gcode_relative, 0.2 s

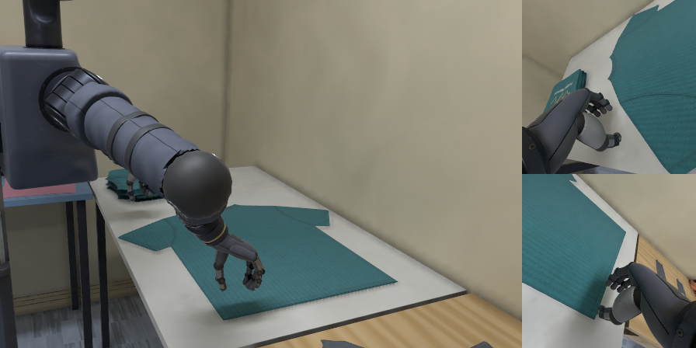R 361 -289 75, 0 0 -100, 99 -14 0, 41, tips 15 19 124, 21 75 126, 4 75 125, -12 76 122, -28 78 109. L 364 307 104, 0 0 -100, -96 -28 0, 48, tips 15 -17 124, 21 -79 125, 4 -80 125, -12 -80 122, -28 -81 109. Base. Camera -158 -1119 603, 55 79 -27, 83 -56 5

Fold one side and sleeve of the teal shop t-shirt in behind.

T1 G91 G1 X-2.3 Y0.2 Z-8.6 A0.0 B0.0 C0.0 S41.3
T2 G91 G1 X-12.7 Y-19.3 Z-13.0 A0.1 B-0.1 C-4.6 S43.6
T2 M100 (thumb) -0.2 1.1 -0.1
T2 M100 (index) 0.0 1.8 0.0
T2 M100 (middle) 1.0 3.0 0.0
T2 M100 (ring) 0.0 1.9 0.0
T2 M100 (little) 0.0 2.3 0.1
